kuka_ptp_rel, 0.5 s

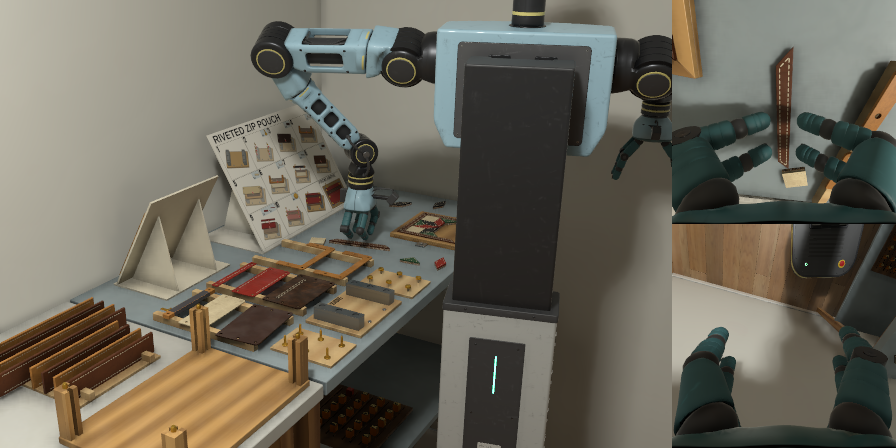R joints 29 85 -41 142 78 -86 -35, 304 -275 195, 0 0 -100, 0 100 0, 112, tips 19 -66 131, 19 66 131, -19 66 131, -19 -66 131. L joints 23 97 -88 133 -141 43 -125, 184 354 17, 0 0 -100, -100 8 0, 22, tips 19 19 109, 19 -20 109, -19 -20 109, -19 20 109. Torso joints 841. Base. Camera -1571 -73 739, 90 25 -35, 27 -96 0

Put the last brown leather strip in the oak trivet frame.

L: PTP_REL {A1 -0.71, A2 -2.85, A3 -0.45, A4 -3.22, A5 -0.96, A6 -0.89, A7 0.47}
L: GRIP(17.3)
L: SET_thumb({thumb_x 0.0, thumb_y 0.8, thumb_z 2.2})
L: SET_index({index_x 0.0, index_y -0.4, index_z 1.3})
L: SET_middle({middle_x 0.0, middle_y -0.4, middle_z 1.3})
L: SET_ring({ring_x 0.0, ring_y 0.4, ring_z 1.3})
